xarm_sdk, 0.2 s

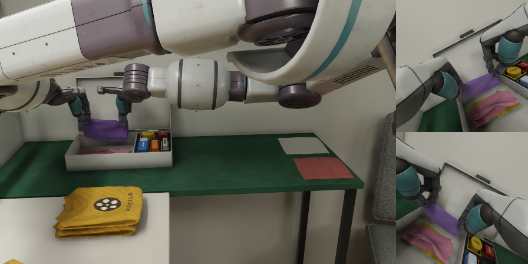R 863 191 116, 35 5 -93, 91 -26 33, 0, tips 21 47 154, 25 67 156, 9 55 82. L 901 309 116, 22 -29 -93, -83 45 -33, 0, tips 22 -60 151, 23 -80 154, 9 -56 79. Base. Camera -345 500 519, 84 -41 -35, -44 -90 -1
right.set_servo_cartesian([862.5, 191.4, 115.7, 160.6, -8.0, 76.7])
right.set_gripper_position(0)
right.move_thumb(21.0, 47.2, 154.3)
right.move_index(24.6, 66.6, 155.6)
right.move_middle(8.9, 54.8, 82.3)
left.set_servo_cartesian([901.0, 309.3, 116.2, -160.3, -8.4, -121.6])
left.set_gripper_position(0)
left.move_thumb(21.9, -60.0, 150.9)
left.move_index(23.2, -80.3, 153.7)
left.move_middle(8.8, -56.3, 78.6)
base.move(0.0, 0.0, 0.0)

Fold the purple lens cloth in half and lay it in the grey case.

right.move_thumb(21.3, 55.1, 152.3)
right.move_index(25.8, 57.7, 153.4)
right.move_middle(8.9, 54.5, 84.7)
left.set_servo_cartesian([901.1, 309.3, 116.1, -160.3, -8.4, -121.6])
left.move_thumb(21.8, -61.7, 150.7)
left.move_index(23.2, -77.4, 152.9)
left.move_middle(8.8, -55.4, 79.2)
base.move(0.2, 0.0, 0.0)
